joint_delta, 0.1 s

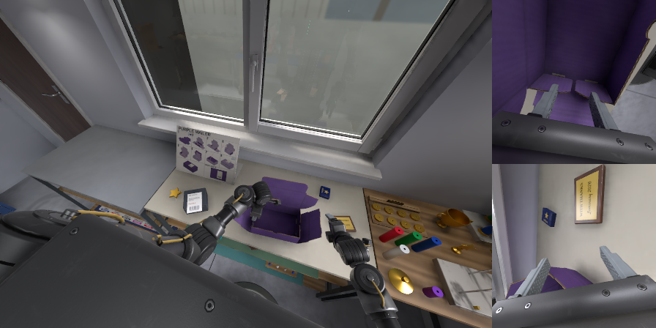R joints 1 19 -24 97 -2 -48 94, 532 -226 116, 70 10 -71, -60 -46 -65, 88. L joints 18 -3 -18 75 -34 -94 -32, 484 120 78, 2 10 -100, -99 -11 -3, 54. Torso joints 929. Base. Camera 120 28 864, 62 24 -74, 36 -93 0

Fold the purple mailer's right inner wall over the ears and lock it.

R507486485435522553484500 L504504496477503519499501 B500500500
